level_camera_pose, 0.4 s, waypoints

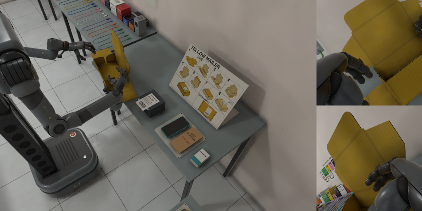R -261 1038 1053, -55 17 82, 76 -32 57, 55, tips 19 13 123, 27 84 125, 6 84 125, -16 84 121. L -447 1044 1229, 53 85 8, -81 53 -26, 68, tips 17 -5 123, 27 -89 125, 6 -90 125, -16 -89 121. Base. Camera 1125, 1 79 61, 100 -1 0
R435760513445517582576468557055t500500500i500500500m500500500r500500500 L388761557553585508419553474068t500500500i500500500m500500500r500500500 B500500500

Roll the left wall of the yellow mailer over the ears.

R435762513445517582576469557065t490490499r500499501 L380769567567574508438561451068
